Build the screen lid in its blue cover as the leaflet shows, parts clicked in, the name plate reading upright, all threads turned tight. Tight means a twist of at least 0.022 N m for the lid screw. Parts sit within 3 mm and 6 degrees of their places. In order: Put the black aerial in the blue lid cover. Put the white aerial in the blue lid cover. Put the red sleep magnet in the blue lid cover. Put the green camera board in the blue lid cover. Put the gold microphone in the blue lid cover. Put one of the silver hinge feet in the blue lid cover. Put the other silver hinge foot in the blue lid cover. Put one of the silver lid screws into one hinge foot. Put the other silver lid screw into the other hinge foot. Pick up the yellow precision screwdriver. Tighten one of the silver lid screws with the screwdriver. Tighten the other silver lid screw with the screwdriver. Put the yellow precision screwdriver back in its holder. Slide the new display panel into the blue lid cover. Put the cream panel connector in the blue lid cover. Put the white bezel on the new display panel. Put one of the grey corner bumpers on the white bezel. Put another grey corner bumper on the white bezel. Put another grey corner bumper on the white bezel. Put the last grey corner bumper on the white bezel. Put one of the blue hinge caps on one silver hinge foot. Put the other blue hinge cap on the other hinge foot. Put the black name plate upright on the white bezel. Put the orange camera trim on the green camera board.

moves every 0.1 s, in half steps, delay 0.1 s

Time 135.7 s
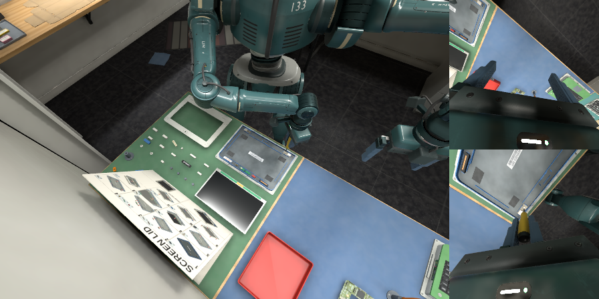C561 R557678353500600500471500596019e482616363 L604631310499600501597501477110e653574367

R502500500500386500500
R500500500500384500500
R500500500500382500500
R500500500500382500500
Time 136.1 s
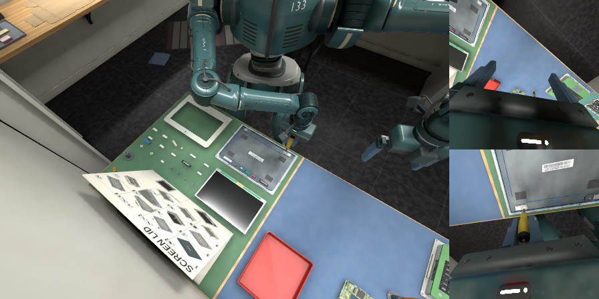C561 R557678353500600501410500543019e483613362 L604631310499600501597501477110e653574367

R500500500500382500500
R500498500500382500500
R500500500500382500500
R500500500500382500500
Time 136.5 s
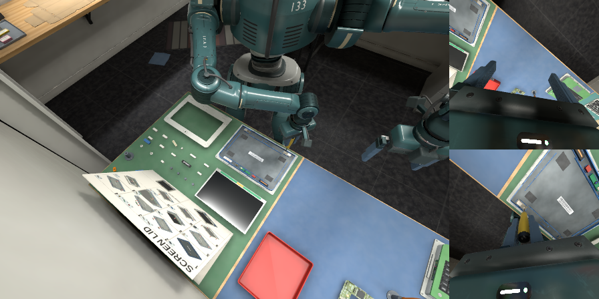C561 R557678353500600501409500458019e483609361 L604631310499600501597501477110e653574367

R500500500500380500500
R500500500500382500500
R500500500500382500500
R500498500500382500500
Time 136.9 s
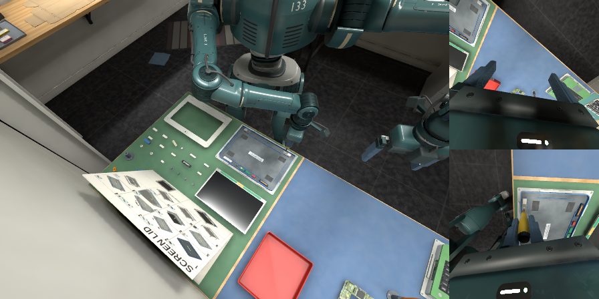C561 R557678353500600501464501407019e484606360 L604631310499600501597501477110e653574367

R500500500500382500500
R500500500500382500500
R500500500500382500500
R500500500500382500500
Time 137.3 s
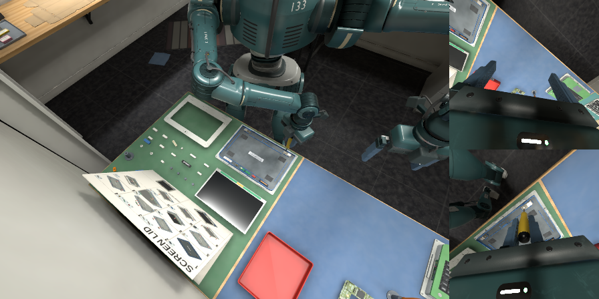C561 R557678353500600500558500419019e485604360 L604631310499600501597501477110e653574367

R500500500500382500500
R500500500500382500500
R500500500500382500500
R500498500500382500500
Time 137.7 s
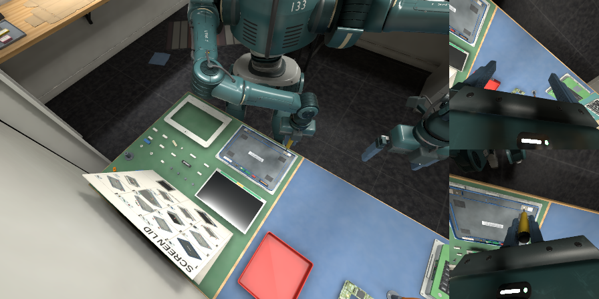C561 R557678353500600500600500494019e485602360 L604631310499600501597501477110e653574367

R500498500500382502500
R500500500500382502500
R500500500500382500500
R500500500500390500500
